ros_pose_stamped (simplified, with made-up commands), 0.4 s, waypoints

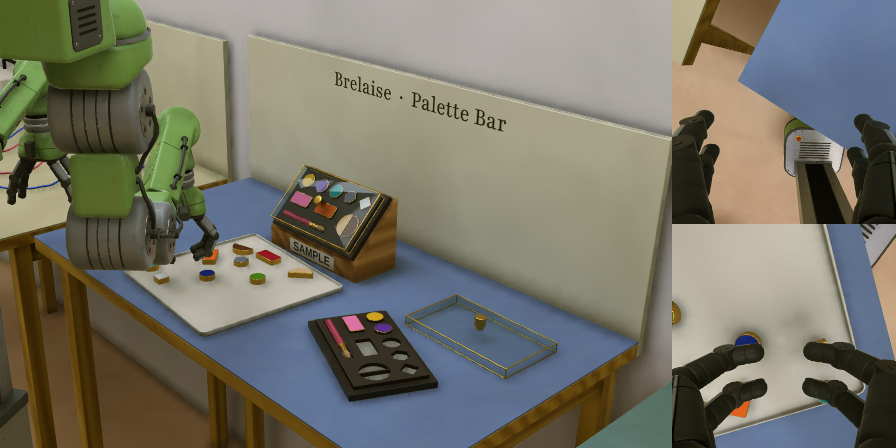R 519 -83 48, -1 -1 -100, -54 84 -1, 32, tips 18 -24 131, 18 24 131, -18 24 131, -18 -24 131. L 587 244 107, 0 0 -100, 0 -100 0, 126, tips 18 74 147, 18 -74 147, -18 -74 147, -18 74 147. Base. Camera -905 -784 772, 89 25 -38, 27 -96 1
right_pose: {position: {x: 0.5185, y: -0.0833, z: 0.0480}, orientation: {x: 0.281, y: -0.960, z: 0.004, w: 0.005}}
right_gripper: {position: 0.0319}
right_thumb: {thumb_x: 0.0181, thumb_y: -0.0237, thumb_z: 0.1308}
right_index: {index_x: 0.0184, index_y: 0.0241, index_z: 0.1305}
right_middle: {middle_x: -0.0184, middle_y: 0.0241, middle_z: 0.1307}
right_ring: {ring_x: -0.0184, ring_y: -0.0236, ring_z: 0.1311}
left_pose: {position: {x: 0.5867, y: 0.2437, z: 0.1071}, orientation: {x: -1.000, y: 0.000, z: 0.000, w: 0.000}}
left_gripper: {position: 0.1261}
left_thumb: {thumb_x: 0.0184, thumb_y: 0.0740, thumb_z: 0.1466}
left_index: {index_x: 0.0184, index_y: -0.0741, index_z: 0.1465}
left_middle: {middle_x: -0.0184, middle_y: -0.0741, middle_z: 0.1465}
left_ring: {ring_x: -0.0184, ring_y: 0.0741, ring_z: 0.1465}
base: {forward: 0.0000, left: 0.0000, turn_left: 0.000}

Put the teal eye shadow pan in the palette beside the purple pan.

right_pose: {position: {x: 0.5423, y: -0.0064, z: 0.0395}, orientation: {x: 0.281, y: -0.960, z: 0.001, w: 0.002}}
right_gripper: {position: 0.0324}
right_index: {index_x: 0.0184, index_y: 0.0243, index_z: 0.1304}
right_middle: {middle_x: -0.0184, middle_y: 0.0242, middle_z: 0.1306}
right_ring: {ring_x: -0.0184, ring_y: -0.0237, ring_z: 0.1311}
left_pose: {position: {x: 0.5868, y: 0.2442, z: 0.1069}, orientation: {x: -1.000, y: 0.000, z: 0.000, w: 0.000}}
base: {forward: -0.0001, left: 0.0002, turn_left: 0.000}
